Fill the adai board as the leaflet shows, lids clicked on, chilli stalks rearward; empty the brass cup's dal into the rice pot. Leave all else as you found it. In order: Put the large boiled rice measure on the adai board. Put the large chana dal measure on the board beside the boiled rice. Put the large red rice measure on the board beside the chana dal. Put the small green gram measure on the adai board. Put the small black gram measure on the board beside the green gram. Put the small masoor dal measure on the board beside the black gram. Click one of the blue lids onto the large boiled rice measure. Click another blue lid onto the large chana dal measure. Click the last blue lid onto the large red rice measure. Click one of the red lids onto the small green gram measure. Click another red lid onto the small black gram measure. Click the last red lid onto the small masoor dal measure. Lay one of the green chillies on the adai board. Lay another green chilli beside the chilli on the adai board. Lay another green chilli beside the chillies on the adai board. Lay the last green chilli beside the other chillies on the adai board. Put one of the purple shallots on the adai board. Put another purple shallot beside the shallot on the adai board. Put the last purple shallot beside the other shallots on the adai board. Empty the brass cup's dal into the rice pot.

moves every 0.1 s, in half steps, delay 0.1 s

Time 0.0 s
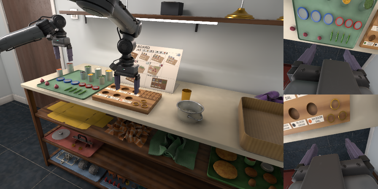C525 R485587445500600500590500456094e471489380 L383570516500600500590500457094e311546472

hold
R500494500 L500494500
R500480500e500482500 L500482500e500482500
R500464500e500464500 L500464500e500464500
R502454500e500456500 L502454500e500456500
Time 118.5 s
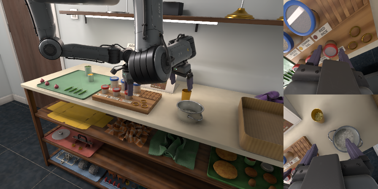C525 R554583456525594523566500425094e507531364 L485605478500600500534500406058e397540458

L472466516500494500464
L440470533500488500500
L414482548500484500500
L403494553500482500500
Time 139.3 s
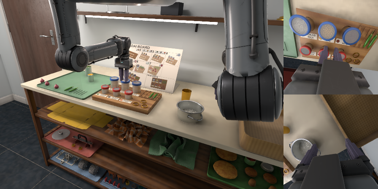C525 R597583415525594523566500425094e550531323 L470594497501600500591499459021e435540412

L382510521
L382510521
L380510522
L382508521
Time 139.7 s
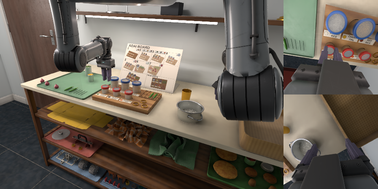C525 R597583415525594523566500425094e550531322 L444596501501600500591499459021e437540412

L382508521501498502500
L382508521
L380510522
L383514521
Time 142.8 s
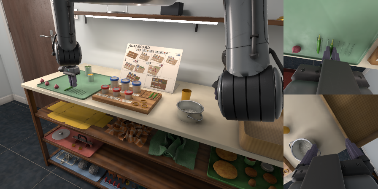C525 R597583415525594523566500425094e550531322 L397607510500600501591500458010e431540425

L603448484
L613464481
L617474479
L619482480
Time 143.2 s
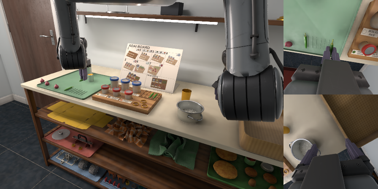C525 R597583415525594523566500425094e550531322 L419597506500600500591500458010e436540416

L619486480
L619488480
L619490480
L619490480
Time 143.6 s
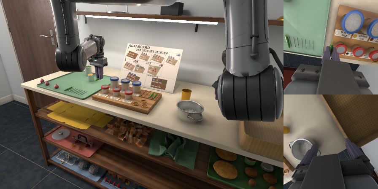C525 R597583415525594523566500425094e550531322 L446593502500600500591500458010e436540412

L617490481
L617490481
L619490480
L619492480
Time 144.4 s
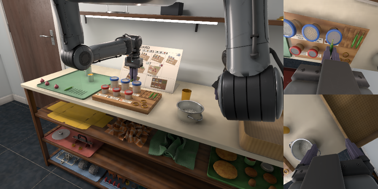C525 R597583415525594523566500425094e550530322 L498592493500600500591501458010e442540424

L588558484
L555566489
L525562497
L504544500
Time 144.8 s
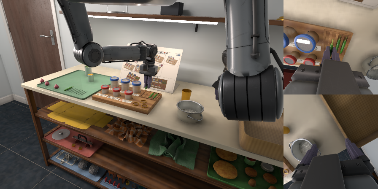C525 R598583415526594523566500425094e550530322 L514604490500600500591500458010e450538428

L500524500
L500510500
L500504500
hold
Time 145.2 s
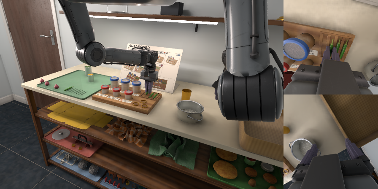C525 R597583415525594523566500425094e550531322 L514609490500600500591500458010e450538429

hold
L498508501
L498514501
L500514500
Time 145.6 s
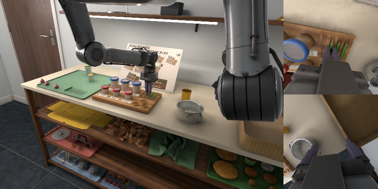C525 R597583415525594523566500425094e550531322 L514611490500600500591500458010e450538429

L500510500
L500506500
L500504500
hold
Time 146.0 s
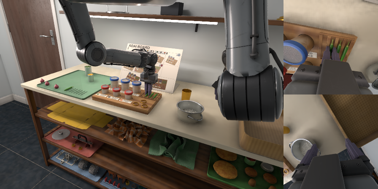C525 R597583415525594523566500425094e550531322 L514612490500600500591500458010e450538429

hold
L500500500500500500506
hold
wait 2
L500488500500498500500
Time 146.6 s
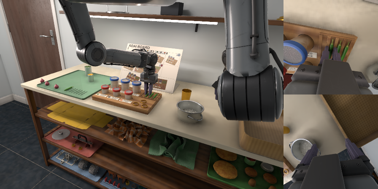C525 R597583415525594523566500425094e550531322 L514612490500600500591500458016e451538429

L500468500
L492444502500498500506
L476420505
L447420510
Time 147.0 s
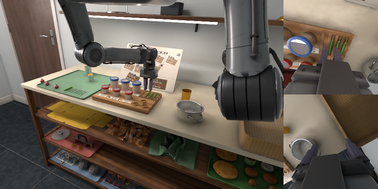C525 R598583415525594523566500425094e550531323 L512600491500600500591500459022e448539427

L412438516
L388464521
L378484523
L376498524
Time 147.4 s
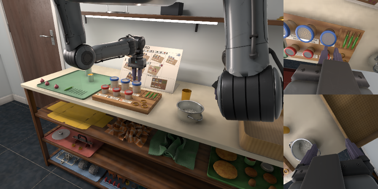C525 R597583415525594523566500425094e550531323 L490591495500600500591500459022e439540420

L378506523
L378512523
L378514523
L377516521
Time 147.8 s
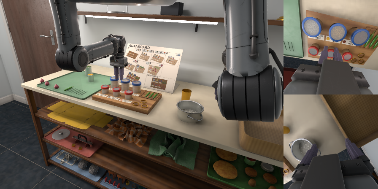C525 R597583415525594523566500425094e550531323 L462593500501600500591499459022e436540413

L378516523
L378516523
L378514523
L378514523
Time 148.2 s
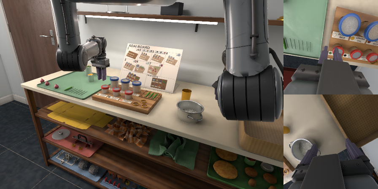C525 R597583415525594523566500425094e550531322 L435597505501600500591499459022e437540415

L380514522
L379514525
L378514523
L378514523
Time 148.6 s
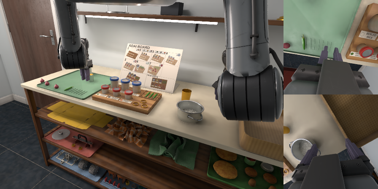C525 R597583415525594523566500425094e550531322 L409600510501600500591499459022e434540424

L380518522
L394524520501498502500
L421534516
L453536509
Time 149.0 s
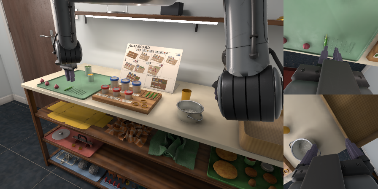C525 R597583415525594523566500425094e550531322 L386606514500600500592500460022e424537434

L481528502
L497518499
hold
hold
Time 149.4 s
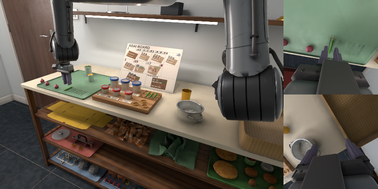C525 R597583415525594523566500425094e550531322 L383610514500600500592500460022e422537435

hold
hold
L502512504500504500500
L503524507500506500500
L501530506
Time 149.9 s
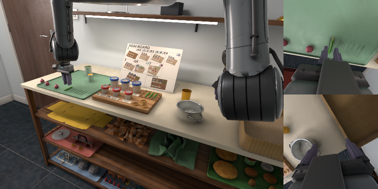C525 R597583415525594523566500425094e550531322 L384612515500600500591500458022e421536436

L501534502500502500500
L502528499
L500514500500500500487
L498504501
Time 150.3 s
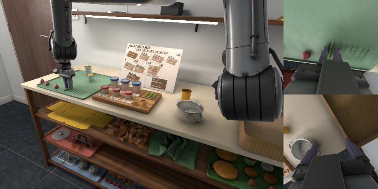C525 R597583415525594523566500425094e550531322 L384618516500600500590500457022e420536437

hold
hold
hold
hold
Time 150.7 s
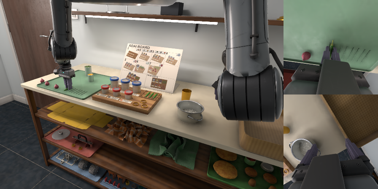C525 R597583415525594523566500425094e550531322 L384618516500600500590500457010e420536437

hold
L500502500500500500497
hold
hold
L502480499
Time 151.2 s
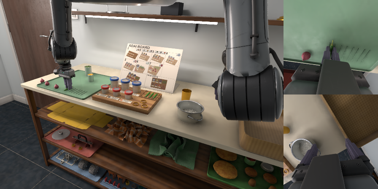C525 R597583415525594523566500425094e550531322 L384618516500600500590500457009e420536437

L510456497500498500500
L535436494
L565426489
L594436484
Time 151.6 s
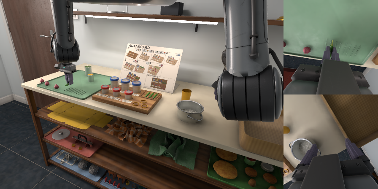C525 R597583415525594523566500425094e550531322 L389607515500600500591500458009e423537434

L610452480
L618468479
L620476478
L623480479
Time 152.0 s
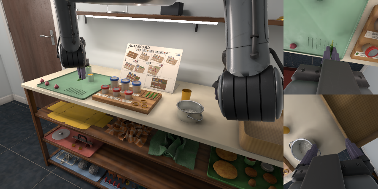C525 R597583415525594523566500425094e550531322 L416597510500600500591501458009e435540421

L623484479
L622484477
L622484477
L623484479
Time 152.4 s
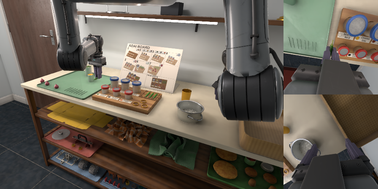C525 R597583415525594523566500425094e550531322 L443593505500600500591501458009e436540414

L621484480
L621484480
L621484480
L621488480
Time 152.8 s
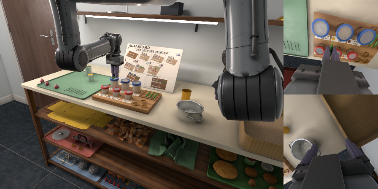C525 R597583415525594523566500425094e550531322 L467590500500600500591501458009e436540415

L623494479
L621502480
L618516479
L604542481
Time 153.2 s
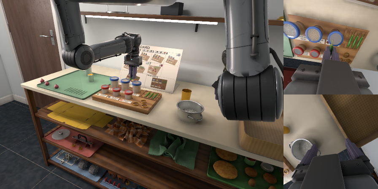C525 R597583415526594523566500425094e550530322 L493590496499600500591501458009e439540422

L583564484
L548574490
L519570498
L503552501
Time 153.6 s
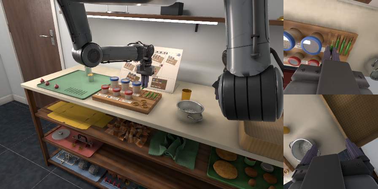C525 R598583415526594523566500425094e550530322 L509605493499600500591501458009e447539428

L500530500
L500512500
hold
hold
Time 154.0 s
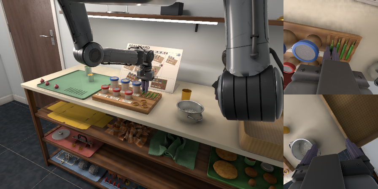C525 R597583415525594523566500425094e550531322 L509609493500600500591500458009e448538428

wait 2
L500498504
L502498508
L503502505
L501506502
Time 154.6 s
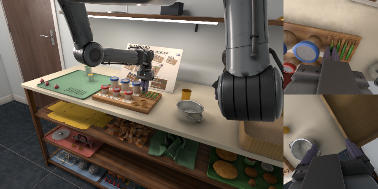C525 R597583415525594523566500425094e550531322 L509609494500600500591500458009e448538429

L500510500
L500512500
L500510500
L500508500
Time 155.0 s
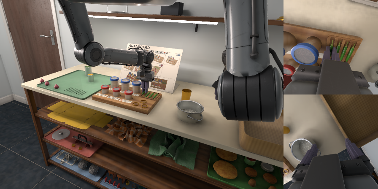C525 R597583415525594523566500425094e550531322 L509611494500600500591500458009e449538429

L500508500
hold
hold
hold
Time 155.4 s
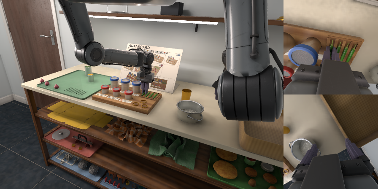C525 R597583415525594523566500425094e550531322 L509612494500600500591500458009e449538429

L500500500500500500506
hold
hold
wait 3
L500490500500498500500
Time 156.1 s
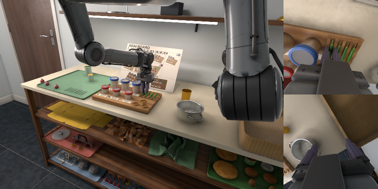C525 R597583415525594523566500425094e550531322 L509612494500600500591500458015e449538429

L500470500
L494444501500498500500
L486420502
L462416505500500500527
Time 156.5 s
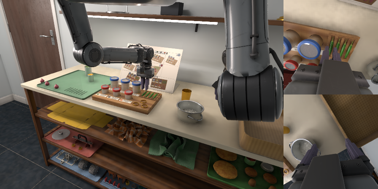C525 R597583415525594523566500425094e550531322 L508601494500600500591500459015e447539427

L429430510
L400452515
L384472518
L380488518
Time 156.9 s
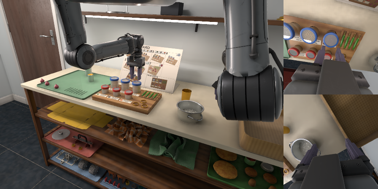C525 R597583415525594523566500425094e550531323 L488589497501600500591500459042e439540421

L379498516
L381504515
L380506518
L380506518
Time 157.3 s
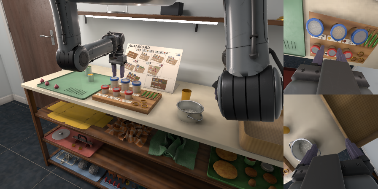C525 R597583415525594523566500425094e550531323 L462589501501600500591499459042e437540414

L380506518
L380506518
L381506520
L383504519
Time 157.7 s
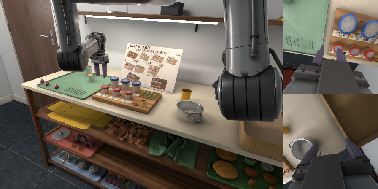C525 R597583415525594523566500425094e550531322 L435591505501600500591499459042e438540414

L380504518
L380506518
L380510518
L384518518
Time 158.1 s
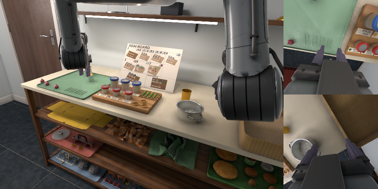C525 R597583415525594523566500425094e550531322 L409592508501600500591499459042e435540422

L389530518
L409542515
L442552508
L473548504
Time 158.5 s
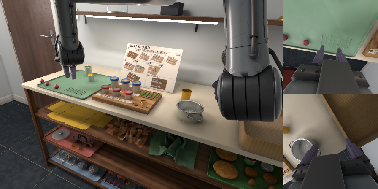C525 R597583415525594523566500425094e550531322 L389601511501600500591499459042e428539430

L492534502
L498518501
hold
hold
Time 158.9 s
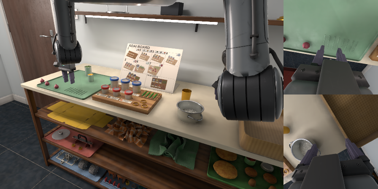C525 R597583415525594523566500425094e550531322 L388606512500600500591500459042e426538431

hold
B499505500
B496517500
B492532500
B489543500
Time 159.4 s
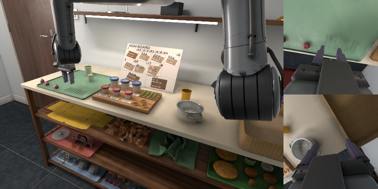C525 R594583415526594523566500425094e543531324 L384606512500600500591500459042e419538432

B488546500
B490542500
B493530500
B497513500
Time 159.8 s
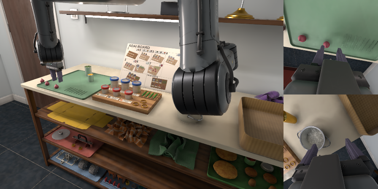C525 R573583420525594523566500425094e525531328 L363605517500600500591500459042e401538436

hold
hold
hold
hold
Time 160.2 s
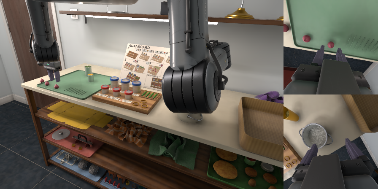C525 R573583420526594523566500425094e525531328 L363606517500600500591500459042e401538436

hold
hold
hold
hold
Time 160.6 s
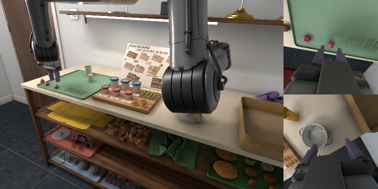C525 R572583420525594523566500425094e525531328 L363606517500600500591500459042e401538436

L504516498
L507534497500498500500
L505546497
L500546500500500500481
